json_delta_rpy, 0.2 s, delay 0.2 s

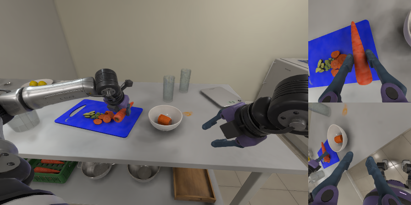R 438 64 1048, 30 49 -82, -39 -73 -57, 36. L 447 441 972, 43 24 -87, 31 -95 -11, 31. Camera 114 50 1330, 70 47 -54, 56 -83 0

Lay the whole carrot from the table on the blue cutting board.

{"right": {"position": {"x": 0.0, "y": -0.1, "z": 0.0}}, "left": {"position": {"x": -1.1, "y": -0.3, "z": -11.5}, "grip": 0.26}}
